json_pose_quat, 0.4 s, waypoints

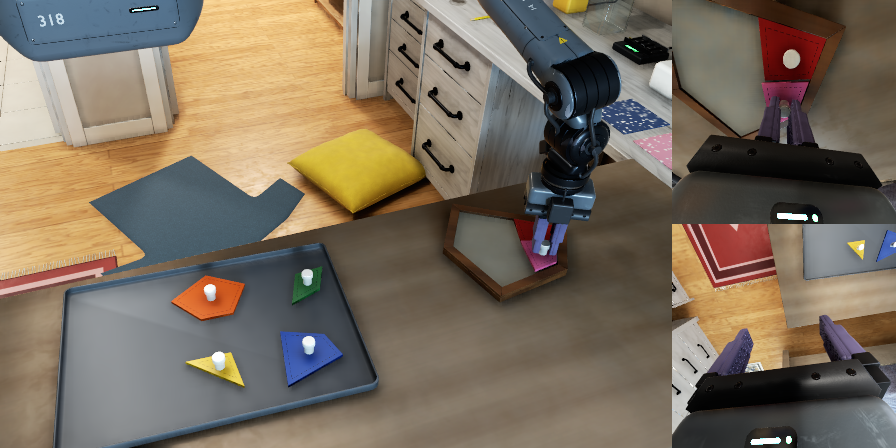R 589 -253 440, 0 0 -100, 0 100 0, 94. L 472 604 43, 0 1 -100, 51 86 1, 15. Base. Camera 1081 21 717, -73 26 -64, 33 94 1
{"right": {"position": [0.589, -0.253, 0.440], "rotation": [0.000, 0.000, -1.000, 0.000], "gripper": 0.094}, "left": {"position": [0.472, 0.604, 0.043], "rotation": [0.000, -0.265, -0.964, -0.003], "gripper": 0.015}, "base": [0.000, 0.000, 0.000]}

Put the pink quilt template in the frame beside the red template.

{"left": {"position": [0.472, 0.605, 0.038], "gripper": 0.000}}
